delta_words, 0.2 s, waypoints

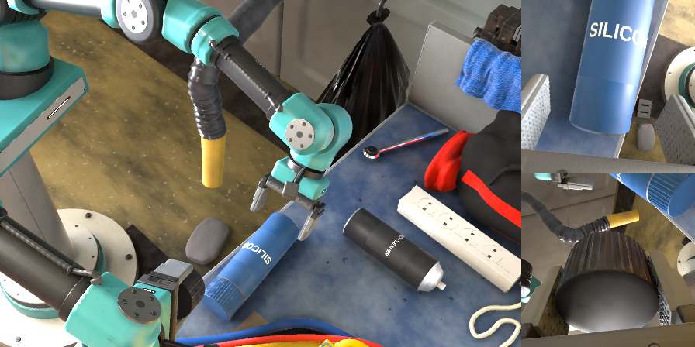R -114 757 394, 32 51 80, -9 86 -51, 66. L 50 870 604, -37 82 -44, -83 -7 56, 94. Camera 1762, 1 78 63, 100 -1 0

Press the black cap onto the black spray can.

R right 0 close 10 L right 22 up 11 tipaway 1 ccw 8 tipright 4
